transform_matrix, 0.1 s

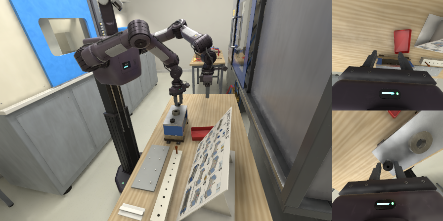R 399 99 150, 0 -1 -100, -31 -95 1, 37. L 589 106 238, 0 0 -100, 25 -97 0, 62. Base. Camera 806 -739 624, -45 75 -49, 88 47 -10
right matrix: 0.952 -0.308 0.002 0.399 -0.308 -0.952 -0.006 0.099 0.004 0.005 -1.000 0.150; gripper: 0.037
left matrix: 0.969 0.246 0.004 0.589 0.246 -0.969 -0.001 0.106 0.003 0.002 -1.000 0.238; gripper: 0.062
base: 0.000 0.000 0.000

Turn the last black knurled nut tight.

right matrix: 0.949 -0.315 0.001 0.400 -0.315 -0.949 -0.007 0.099 0.003 0.006 -1.000 0.150; gripper: 0.022
